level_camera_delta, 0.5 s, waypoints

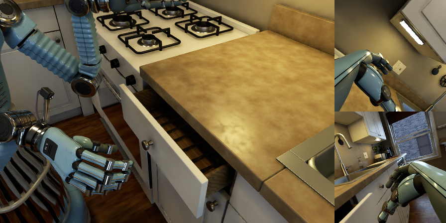R -104 410 349, 79 50 36, 52 -24 -82, 68, tips 16 45 128, 25 129 127, 6 129 127, -11 130 122, -27 132 106. L -4 177 697, 65 9 -75, -75 13 -64, 108, tips 16 -23 126, 25 -155 127, 7 -155 127, -11 -156 122, -28 -156 103. Camera 565, 0 63 78, 100 0 0

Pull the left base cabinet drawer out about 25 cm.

R503592618497508527495t500504500i500500500m500499500r500500500l500500500 L500500500500500500500
